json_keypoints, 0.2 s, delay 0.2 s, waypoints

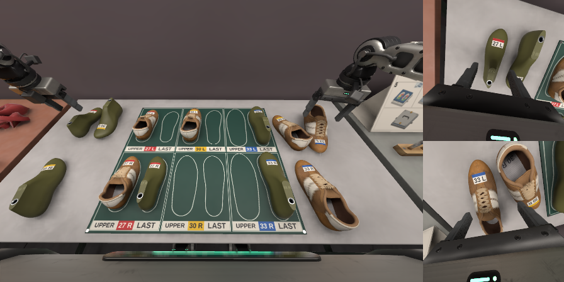R 502 -403 97, 1 0 -100, 22 98 1, 101. L 534 537 105, 24 0 -97, -1 -100 0, 66. Base. Head 0 53. Camera 114 0 448, 61 0 -79, 0 -100 0
{"right": {"points": [500.5, -403.6, 216.5, 488.5, -462.0, 96.2, 514.8, -344.2, 96.9]}, "left": {"points": [505.2, 537.6, 221.0, 533.5, 494.2, 104.6, 534.4, 580.1, 104.5]}, "base": [0.0, 0.0, 0.000], "head": [0.001, 0.919]}

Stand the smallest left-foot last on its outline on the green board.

{"right": {"points": [499.3, -426.9, 215.7, 486.9, -485.6, 95.6, 513.4, -367.9, 95.9]}, "left": {"points": [506.7, 537.1, 221.5, 533.8, 494.5, 104.5, 534.5, 579.9, 104.8]}, "base": [0.5, 0.0, 0.001]}
